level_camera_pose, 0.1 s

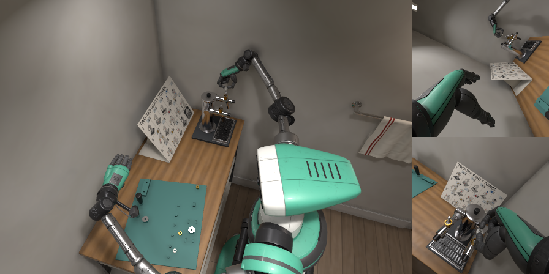R 125 994 1187, -5 98 -21, -99 -2 14, 4, tips 18 33 106, 18 59 108, 6 44 63, -10 43 57, -22 42 51. L -308 922 590, -25 76 61, -39 49 -78, 96, tips 15 12 123, 21 -106 124, 4 -106 125, -13 -107 122, -28 -104 102. Base. Camera 2084, 1 76 65, 100 -2 0
R531748547495598479401498514004t500500500i500500500m500500500r500500500l500500500 L423731398475576561461549422096t500500500i500500500m500500500r500500500l500500500 B500500500

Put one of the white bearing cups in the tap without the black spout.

R531749547495598479401498514000t500503498i501496498l501499500 L423731398475576560461549422096
